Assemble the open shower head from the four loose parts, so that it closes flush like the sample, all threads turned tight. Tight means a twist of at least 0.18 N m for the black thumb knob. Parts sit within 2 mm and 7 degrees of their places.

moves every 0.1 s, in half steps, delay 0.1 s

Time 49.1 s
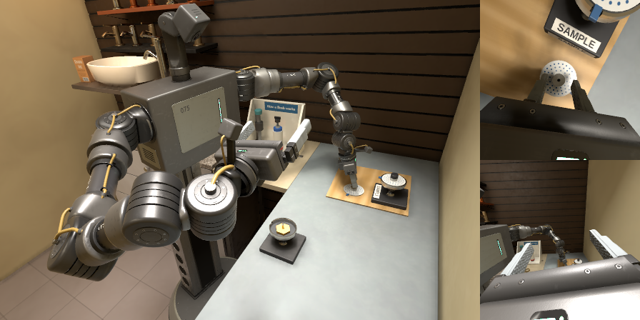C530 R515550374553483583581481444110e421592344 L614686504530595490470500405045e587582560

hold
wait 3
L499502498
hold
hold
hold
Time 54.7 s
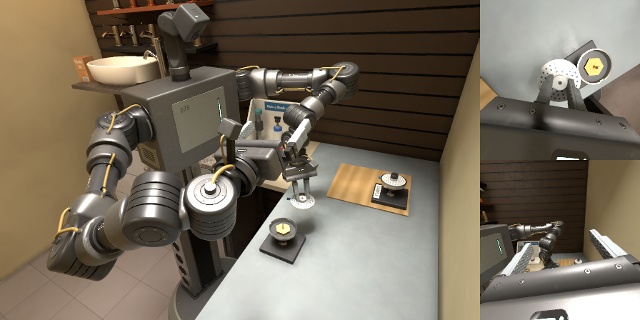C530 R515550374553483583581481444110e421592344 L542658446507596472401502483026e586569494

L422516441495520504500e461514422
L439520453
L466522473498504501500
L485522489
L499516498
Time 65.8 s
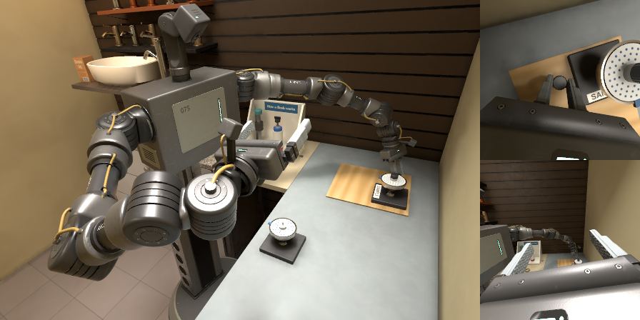C530 R515550374553483583581481444110e422592344 L662683507520591464413500450027e590589545

L456406477503498498500
L430432462508496497500
L412454450509496496500
L402476443511496495500
L399488443512494496500
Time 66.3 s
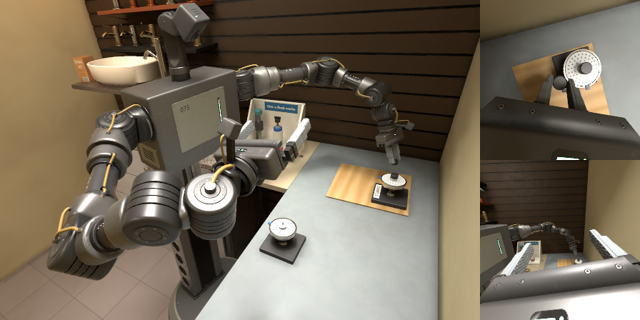C530 R515550374553483583581481444110e421592344 L651660502523592468414504449027e588574559

L399496443512492496500
L399498443512492496500e511484465
L396502442512494496500
L396502442510494500500
L396504442507494502500
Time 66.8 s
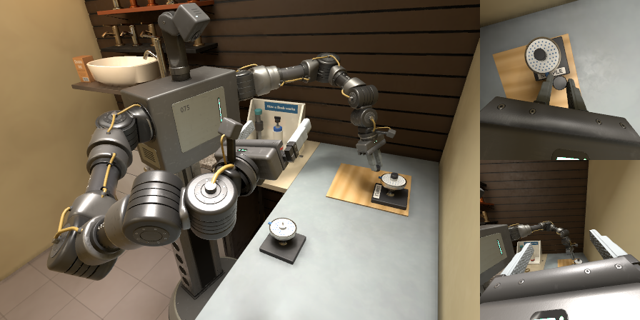C530 R515550374553483583581481444110e421592344 L624657486530593480418514444027e589571555

L396502442505494504500
L396502442501494504500
L393502442498496507500e509492421
L393504442493496508500e505488422
L392502443491496509500e502492422
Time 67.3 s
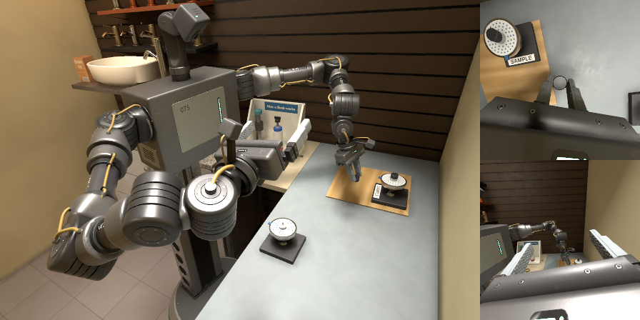C530 R515550374553483583581481444110e421592344 L601657473529595484421514441027e592570538

L392502443489496508500e499502421
L392500440489496508500e495498412
L393504442488496507500e490496401
L393502442488496504500e480482384
L393502445490496503500e467474370
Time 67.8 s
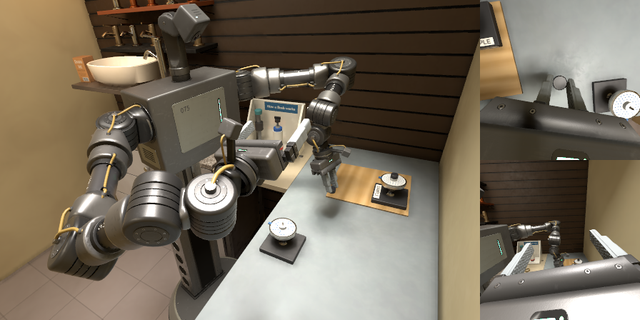C530 R515550374553483583581481444110e422592344 L571657457523594476422503437027e592569516

L393502445491496501500e447468348
L394502443494496499500e428466340
L395504441495496496500e406468333
L396510445496496495500e382464338
L400512447496496495500e378472359
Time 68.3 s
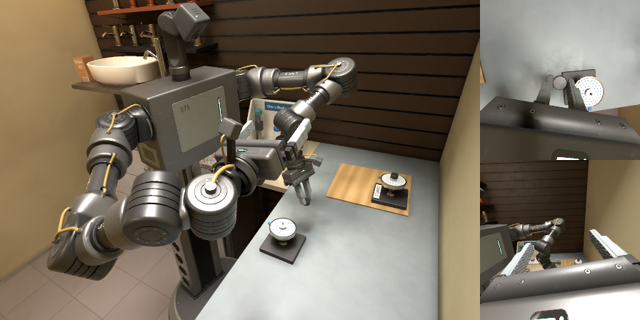C530 R515550374553483583581481444110e421592344 L545657443524592470424499435027e577562478

L414516454e393490395
L431522463499498498500e420514427
L460526479
L482526493
L497518500
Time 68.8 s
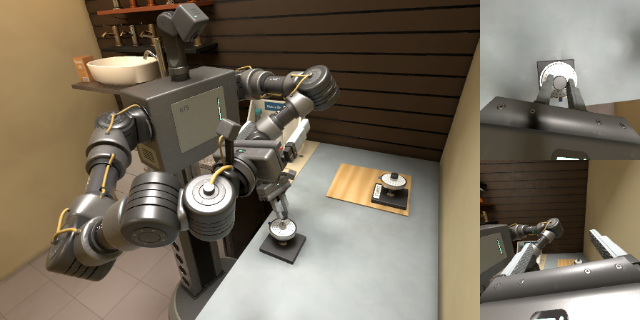C530 R515550374553483583581481444110e421592344 L525662432527591470426500433027e554561453

hold
hold
hold
L502508499
L503514500
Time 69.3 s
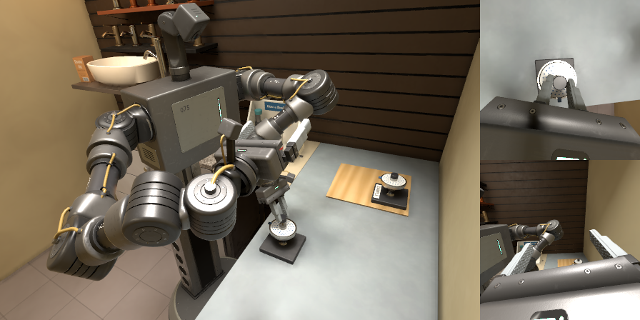C530 R515550374553483583581481444110e421592344 L525664432527591469426500433027e553563453

L503516500
L501514502500502500500
L500510500500514500500
L497510500500530500500
L499508498500540500500
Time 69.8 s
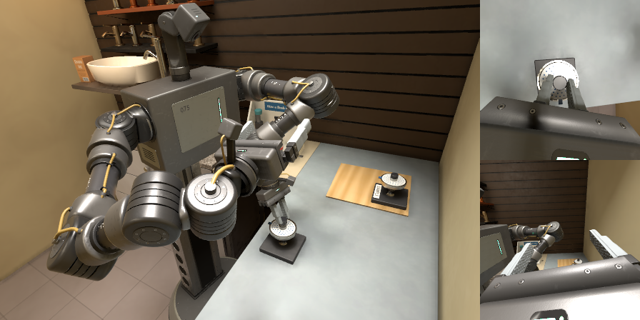C530 R515550374553483583581481444110e421592344 L525666432526591469424500435027e555566453

L500508500500540500500
L502508499500540500500
L500508500500540500500
L500506500498540501500
L499504498498538501500
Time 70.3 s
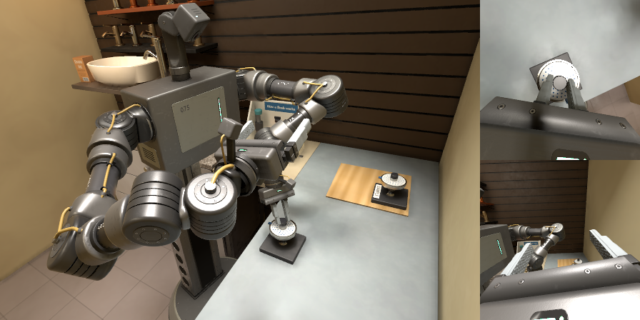C530 R515550374553483583581481444110e421592344 L525668432516591463408500462027e566571463

L500504500498528501500
L500504500500516500500e514500519
hold
hold
hold
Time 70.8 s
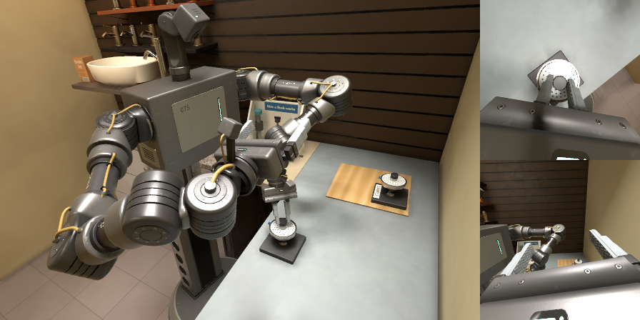C530 R515550374553483583581481444110e421592344 L524668432506591459401500485027e573573471

hold
L502504499500500500510
hold
hold
L500504500
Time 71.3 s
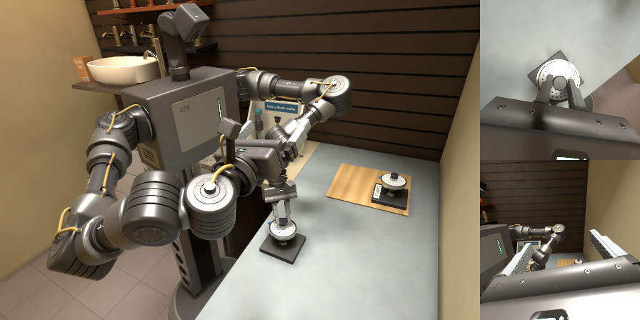C530 R515550374553483583581481444110e421592344 L525668432506591459401500485028e573573471

L498504501503500500500
L498506501517500503500
L500506500530500503500
L500506500538500505500
L498506501539500506500
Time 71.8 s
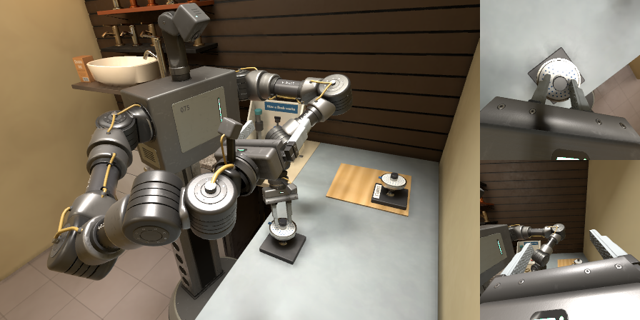C530 R515550374553483583581481444110e421592344 L525669432505595469401500485037e572571469

L500504503540498508500
L501504504538492507500
L501502504525458507500
L498502501510420503500
L500502500502396499500e503510500
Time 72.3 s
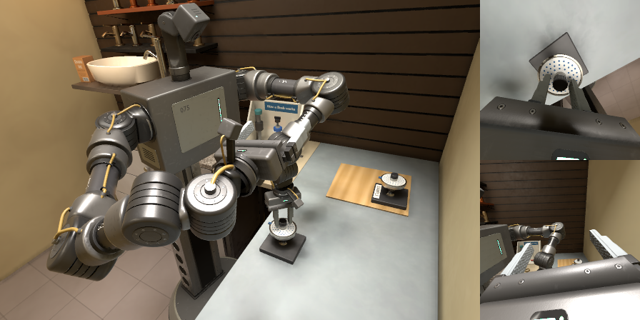C530 R515550374553483583581481444110e421592344 L525670432500600499403499474037e567569464

L501502502500390500500
L500502500500390500500
L500504500500390500500
Re499498498 L500502500500392500500e502512503
L501502502500390500500
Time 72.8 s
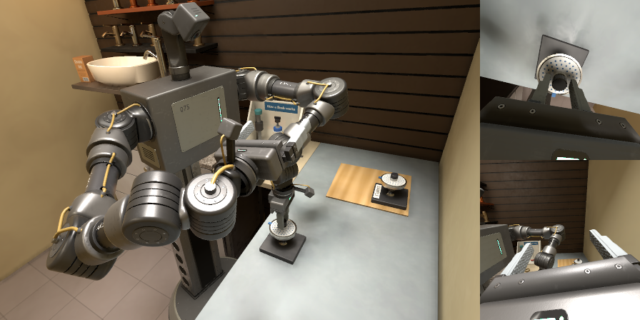C530 R515550374553483583581481444110e421592344 L525670432500600500462500408037e568573465

L500502500500390500500
L500502500500390500500e502508499
L500502500500390500500e498490497
L498502501500390500500
L500502500500390500500e502502499
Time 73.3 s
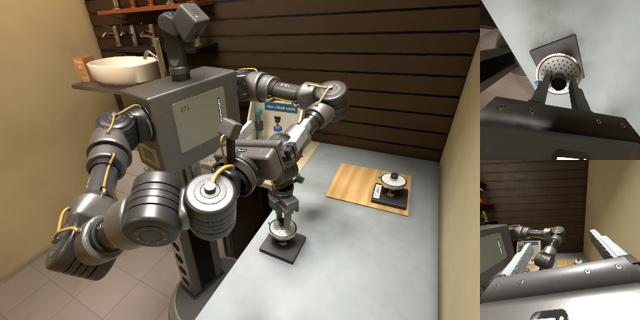C530 R515550374553483583581481444110e421592344 L525670433500600500553500415037e568575465

L501504502500390500500
L500502500500390500500e498488497
L500500500500398500500
L500500500500432500500
hold
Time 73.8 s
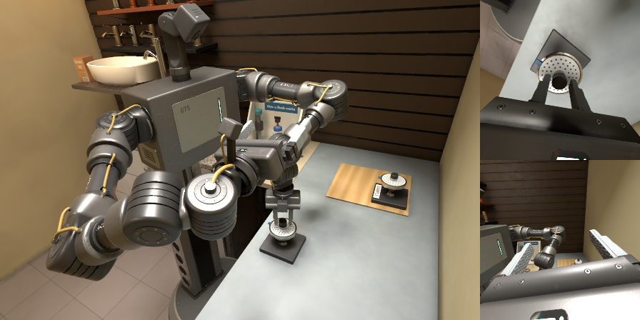C530 R515550374553483583581481444110e421592343 L525670432500600500600500492037e568574465

hold
hold
L500502500500500500493
hold
hold
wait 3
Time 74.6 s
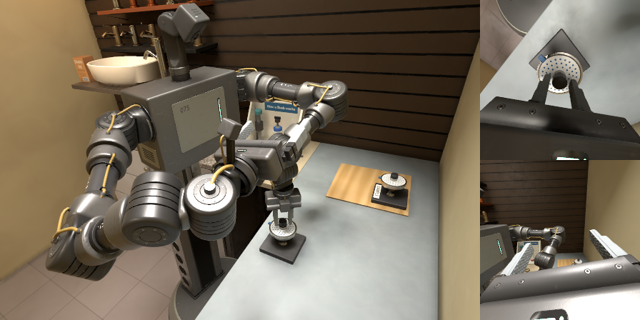C530 R515550374553483583581481444110e421592343 L525670432500600500600500505037e568575465

hold
L498502501500500500493
hold
L501502502500500500493
hold
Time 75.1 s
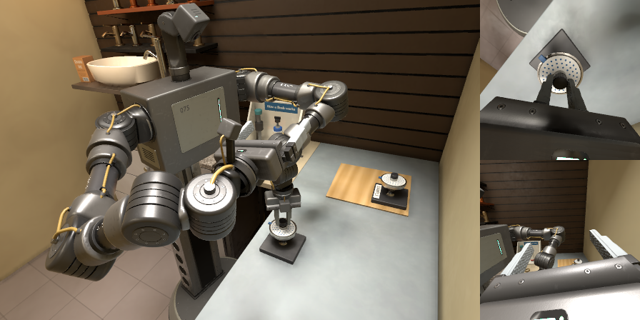C530 R515550374553483583581481444110e421592343 L524670432500600500600500505027e568575465

hold
L501504502
hold
L501506502500524500500
L501506502500568500500e494486495
L501506502500606500500
L503506500500620500500
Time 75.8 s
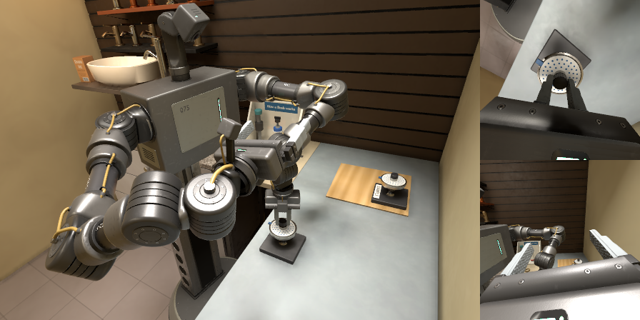C530 R515550374553483583581481444110e421592343 L524670432500600500599500486027e568574465

L503506500500620500500
L503506500500622500500e492478493
L504506499500622500500
L504506499499620498500
L504506499499620498500e494480495
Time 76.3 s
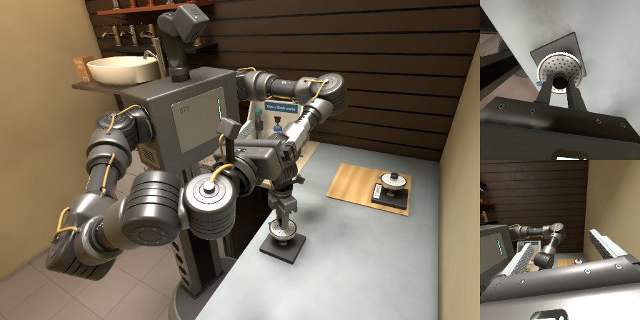C530 R515550374553483583581481444110e421592343 L524670433500600500529500404027e566569463

L506506498500622500500
L506504498500620500500e490476493
L505504496499620498500
L505504496499622498500
L505504496497622500500e487476492
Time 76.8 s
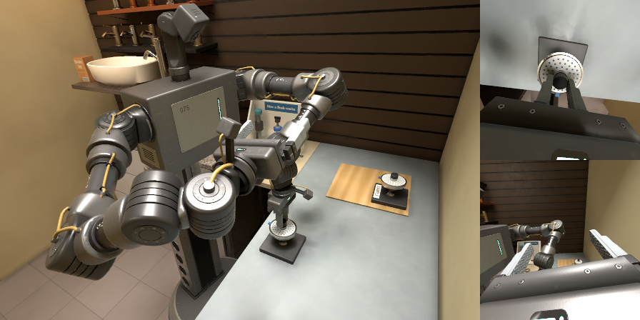C530 R515550374553483583581481444110e421592343 L524670433500600500433500426027e564564462

L504504495497622500500
L504504495498620501500
L504504495500620500500e500496500
L501504494498620501500
L501504494498622501500
